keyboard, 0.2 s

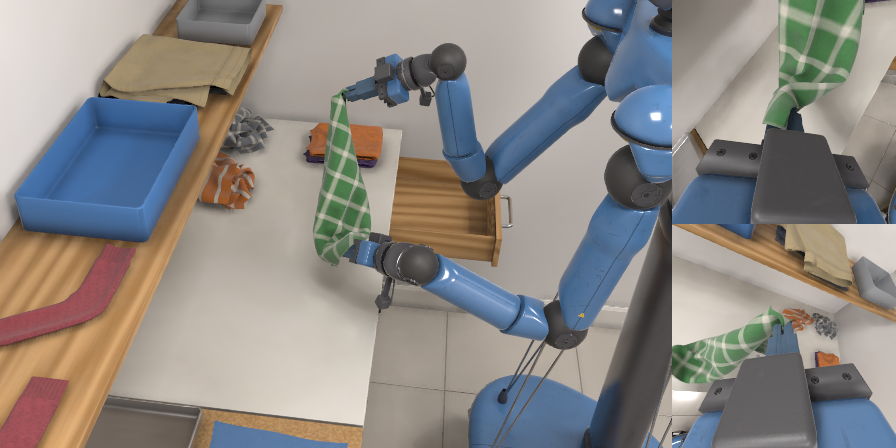R 51 856 1556, -85 47 25, -5 -53 85, 2. L 43 1100 1319, -59 42 69, 78 53 34, 6. Base. Camera 2083, 1 62 79, 100 -2 0

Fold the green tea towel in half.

R> d6 f25 w11 i4 q5 l3 x2 L> a1 r9 s19 k5 j1 x6
